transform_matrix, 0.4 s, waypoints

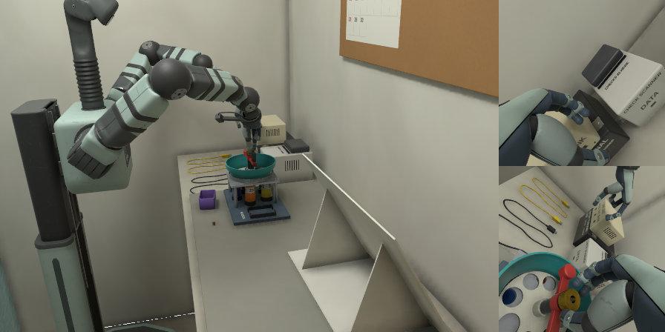R 502 -25 195, 0 0 -100, 32 95 0, 27, tips 11 19 104, 20 60 105, 4 58 104, -8 36 47. L 540 259 196, 1 0 -100, -100 1 -1, 45, tips 12 -10 105, 20 -68 105, 6 -68 105, -9 -34 55. Base. Camera 288 -1310 620, 15 93 -35, 98 -18 -5
right matrix: -0.946 0.324 0.000 0.502 0.324 0.946 -0.002 -0.025 0.000 -0.001 -1.000 0.195; gripper: 0.027; thumb: 0.011 0.019 0.104; index: 0.020 0.060 0.105; middle: 0.004 0.058 0.104; ring: -0.008 0.036 0.047
left matrix: -0.007 -1.000 0.007 0.540 -1.000 0.007 0.003 0.259 -0.003 -0.007 -1.000 0.196; gripper: 0.045; thumb: 0.012 -0.010 0.105; index: 0.020 -0.068 0.105; middle: 0.006 -0.068 0.105; ring: -0.009 -0.034 0.055
base: 0.000 0.000 0.000

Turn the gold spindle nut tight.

right matrix: -0.869 -0.494 0.003 0.502 -0.494 0.869 0.002 -0.024 -0.003 0.000 -1.000 0.192; index: 0.020 0.059 0.105; ring: -0.008 0.035 0.047
left matrix: -0.007 -1.000 0.008 0.540 -1.000 0.007 0.002 0.260 -0.002 -0.008 -1.000 0.196; thumb: 0.012 -0.011 0.105
